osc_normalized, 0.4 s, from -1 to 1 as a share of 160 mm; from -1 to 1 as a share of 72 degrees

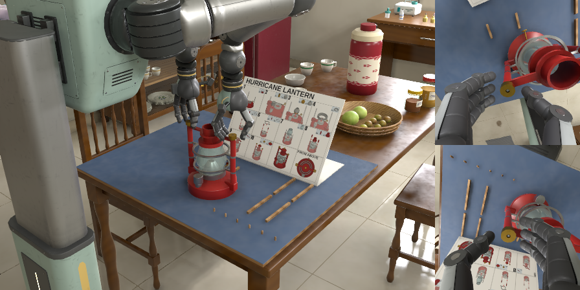R 472 -101 234, 0 0 -100, -38 93 0, 43, tips 0 -31 145, 23 28 147, 0 30 147, -23 28 146. L 468 81 236, 0 0 -100, -39 -92 0, 44, tips 0 33 145, 23 -28 147, 0 -29 147, -23 -28 147. Base. Camera -575 -951 863, 68 59 -44, 65 -76 -3

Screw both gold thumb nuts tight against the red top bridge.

[0.005, 0.000, -0.001, 0.000, 0.001, 0.695, 0.35, 0.000, 0.000, 0.000, 0.000, 0.000, 0.000, 0.000, 0.000, 0.000, 0.000, 0.000, 0.000, 0.000, -0.001, -0.001, -0.001, 0.001, 0.283, 0.35, 0.000, -0.009, -0.001, 0.000, 0.000, 0.000, 0.000, 0.000, 0.000, 0.000, 0.000, 0.000, 0.000, 0.000, 0.000]
